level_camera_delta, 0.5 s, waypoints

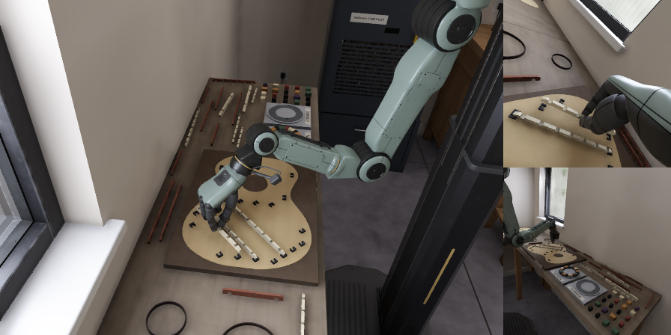R -51 797 768, -5 100 -4, -86 -6 -51, 0, tips 19 46 149, 22 66 151, 8 54 76, -13 51 67. Base. Camera 865, 3 61 79, 100 -5 0

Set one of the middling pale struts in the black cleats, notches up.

R495516506501499501500t501509498i502490497m500499501r500499501
